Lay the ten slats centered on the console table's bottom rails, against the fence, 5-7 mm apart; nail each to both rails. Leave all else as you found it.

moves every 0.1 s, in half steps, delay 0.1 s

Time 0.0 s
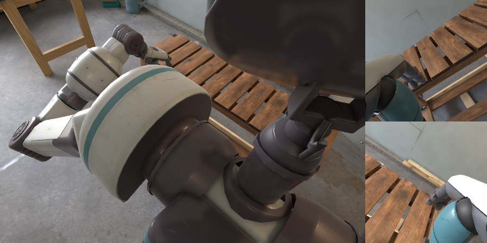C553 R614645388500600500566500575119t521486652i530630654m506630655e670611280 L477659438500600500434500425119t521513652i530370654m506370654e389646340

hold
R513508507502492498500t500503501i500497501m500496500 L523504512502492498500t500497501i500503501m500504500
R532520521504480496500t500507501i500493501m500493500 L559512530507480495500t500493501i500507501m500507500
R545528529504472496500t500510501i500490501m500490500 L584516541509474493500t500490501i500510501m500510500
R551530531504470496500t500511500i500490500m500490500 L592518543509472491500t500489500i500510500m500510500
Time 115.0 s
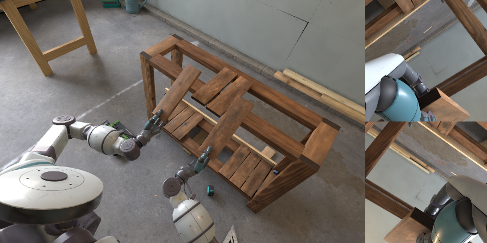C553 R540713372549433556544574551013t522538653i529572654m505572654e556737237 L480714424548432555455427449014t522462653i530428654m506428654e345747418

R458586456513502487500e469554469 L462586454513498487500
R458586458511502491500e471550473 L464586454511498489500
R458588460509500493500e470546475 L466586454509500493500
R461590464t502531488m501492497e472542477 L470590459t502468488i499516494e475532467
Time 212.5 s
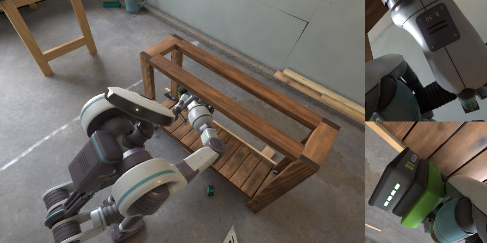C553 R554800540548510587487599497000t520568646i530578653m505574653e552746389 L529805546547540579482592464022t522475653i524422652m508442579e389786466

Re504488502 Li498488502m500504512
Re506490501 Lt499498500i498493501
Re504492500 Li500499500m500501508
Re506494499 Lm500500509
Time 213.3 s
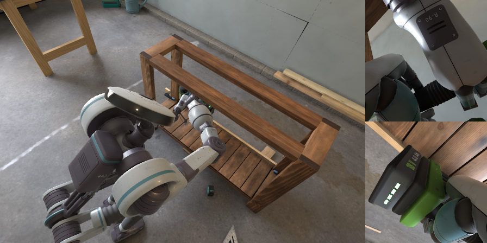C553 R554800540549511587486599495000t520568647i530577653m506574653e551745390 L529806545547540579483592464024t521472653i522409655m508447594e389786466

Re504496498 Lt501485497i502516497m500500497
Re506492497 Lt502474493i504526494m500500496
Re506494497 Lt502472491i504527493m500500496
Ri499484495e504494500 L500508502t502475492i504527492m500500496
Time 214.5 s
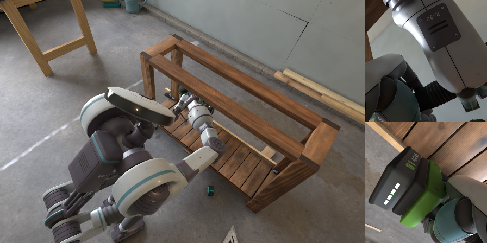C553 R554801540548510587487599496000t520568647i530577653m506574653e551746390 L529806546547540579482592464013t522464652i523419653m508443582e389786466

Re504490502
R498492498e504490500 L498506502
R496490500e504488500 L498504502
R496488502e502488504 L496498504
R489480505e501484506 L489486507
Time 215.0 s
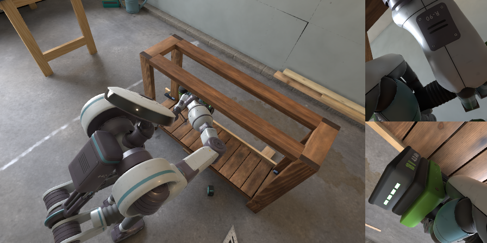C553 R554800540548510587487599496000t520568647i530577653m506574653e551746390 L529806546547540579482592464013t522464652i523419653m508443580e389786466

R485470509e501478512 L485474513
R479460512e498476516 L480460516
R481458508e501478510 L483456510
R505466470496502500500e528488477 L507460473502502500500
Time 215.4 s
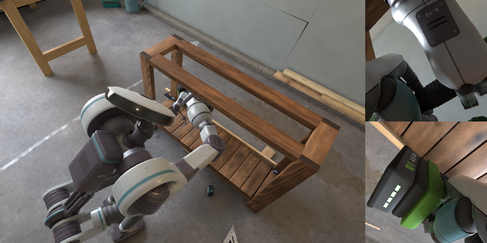C553 R551796542548511587487599495000t520568647i531577653m506574653e551743392 L527803548547541578482591463013t524467652i524422653m508444579e386784468

R533478427e560498440 L533462429502504500500
R550488405496504502500e573502417 L547472408502506500500
R547492408e566498420 L547478414
R533508435498502500500e540504442 L536496441
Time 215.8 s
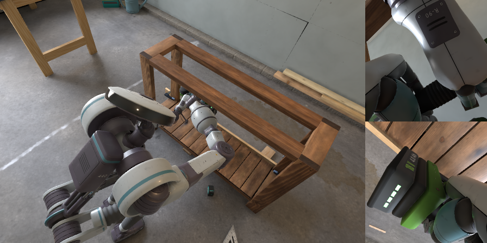C553 R557792528550511586486599495000t520568647i530577653m506574653e560743382 L533798535549541577481591464014t523468652i524424652m508444579e387786465

R524526464e518508466 L523514468502502500500
R516532482e506510482 L516522483
R516522485e506506484 L516516485
R514512485e505504486 L513510487
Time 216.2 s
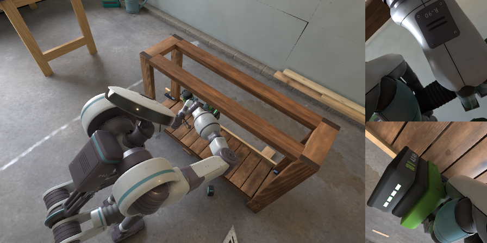C553 R562798521551510585487599496000t520568647i530577653m506574653e565745373 L539803528550540577481591464014t523468652i524425652m508444579e392790461

R509510487e505502490 L509514489
R505504490e507494495 L505510492
R501494494494498499500e506490499 Lt504471492i503517494m501501499
Re506486503 L498502500
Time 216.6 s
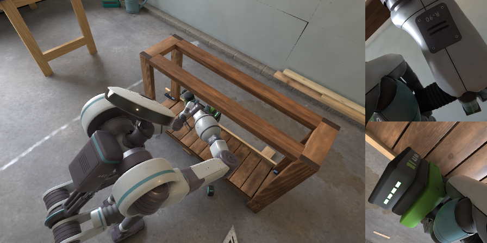C553 R564801519551510585486599497000t520568647i530577653m506573653e566748371 L541805527550540577481592465013t521468652i524424652m508443579e395792459

Rt504512494e506486503
Re506488503
Re506488503 L498502500
R500490498e506488503 L500510502t503478495i502513496
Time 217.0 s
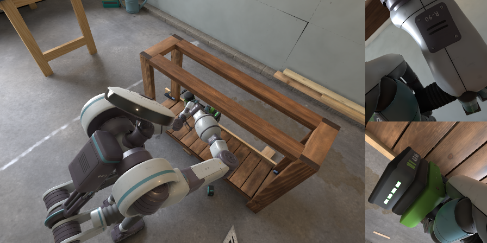C553 R564801519551510585486599497000t520568647i530577653m506573653e566748371 L541805527550540577481592465013t521467652i524424652m509444579e395792459

R500490500e506484505 L498508504t501493499i501505499m500501500
R500490502e505482507 L498508504t500501500i500499500m500500501
R500488504e505482507 L495506506m500499500
R499488506e503484510 L495506506t500500499m500499500
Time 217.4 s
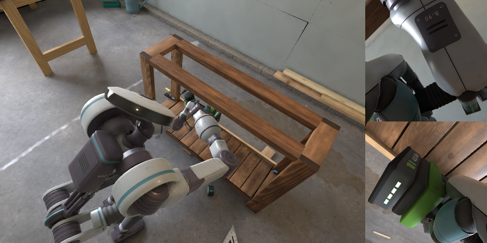C553 R564801520552510585486599497000t520568647i530577653m506573653e565748371 L541806527550540577481592465018t521471653i524422653m509444579e395792460

R499488508e501486510 L495506506t500498499i500500499
R499490508e501488508 L495506506t500499499i500498500m500501500
Re503486506 Lt499500499i499497500
Re504488504 Li499497500
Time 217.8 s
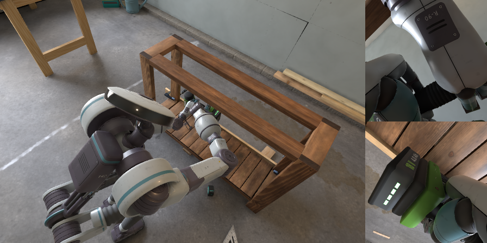C553 R564800521551510585486599496000t520568647i530577653m506573653e565747373 L541805528550539577481592465022t522474653i524420653m509443579e395792460

Re502492504 Lt499498499m500501500
Re502494502 Li500501500
Re504490502 Lt499496500
Re504490502 Lm500501500
Re502494502 Lt500499501i499494502m500503514
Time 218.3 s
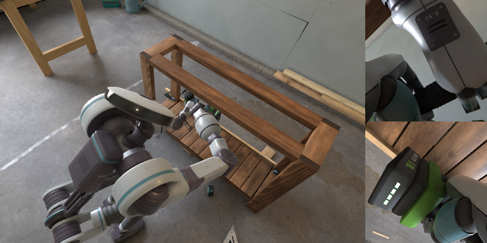C553 R564800521551511585486599496000t520568647i530577653m506573653e565746373 L541805528550539577481592465024t521475652i523419653m509443579e395792460

Re502494502 Lt500500501i499497502
Re504490502
Re504492500 L498506502i500500501
Re504492500 Lt500487498i501509498m499498501
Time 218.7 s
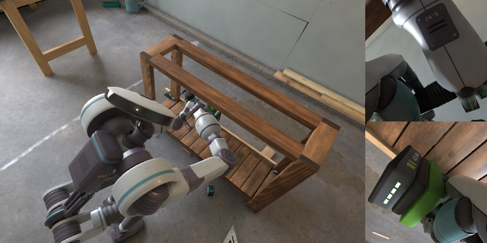C553 R564800522551511585486599495000t521568647i530577653m506573653e565746373 L540806528550539577481592465025t521476654i523415655m509447590e395792460

Re502496498 Lt502475494i503520494m500499498
Re504492498 Lt503468491i505528490m500500496
Re504494498 L498508502t502474493m500500496
Re504492500 Lt502475493i504525492m500500496
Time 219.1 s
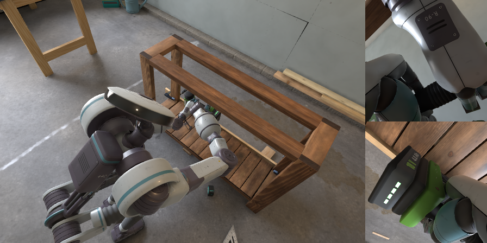C553 R564801522551511585486599495000t521568647i530577653m506573653e565747373 L540806528550539577481592465013t522467652i523420653m509446587e395792460

Re504492500 Lm500500496
Re506490501 Lt502474492m500500496
Re504490502 Li504522493m500500497
Re504490502 Lm500500497
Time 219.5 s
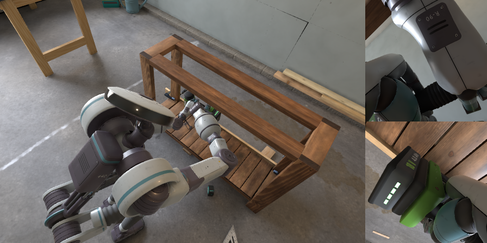C553 R564801522551510585486599496000t520568647i530577653m506573653e565747373 L540805528549540577481592465013t522467652i524423653m509445583e395792460

Re504490502
Re504490502
Re504488504 L498506500
R498490500e504488504 L498504502
R496486502e503488506 L496500504
R491478507e503482510 L489490507
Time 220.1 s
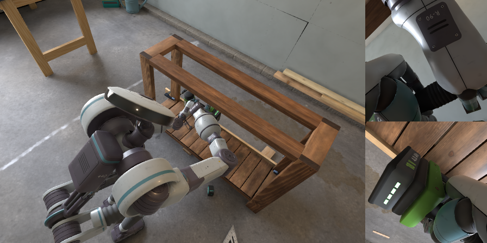C553 R564800522551510585487599496000t520568647i530577653m506573653e565747373 L540806529549540577481592465013t522467652i525424653m509444580e395792460

R485470511e500480516 L483478510
R480460514e500476518 L480466514
R483458510e503478514 L483460510
R506466484496504500500e513486491 L507466487502506498500i502518493m500499499
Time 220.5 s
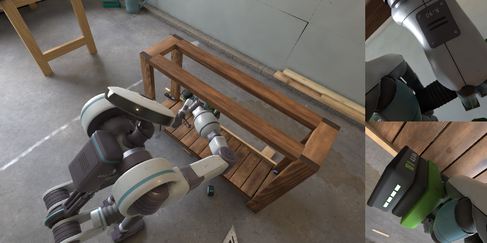C553 R562796524551511586487599495000t520568647i531577653m506573653e564745375 L538802531549541577481591464014t525469653i525426653m509445580e392790462

R531480453496508500500e528492465 L534476459502508500500
R545492436498510500500e535496447 L548478443502510500500
R547492434498508502500e538494444 L550480443502510500500i503515494
R545490436496508502500e534494445 L548480445500510500500t500470491i503517493
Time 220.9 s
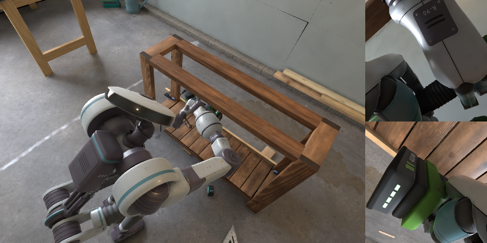C553 R565793518554511583487599495000t520568647i531577653m506573653e569744370 L542799526553540575480591465015t525470653i524427652m509444579e394790462

R542492440496510500500e529494449 L546486446500510500500
R531510455t505511494e518502462 L534502459
R519524472e507510473 L521518474
R514528481e504506482 L514522481
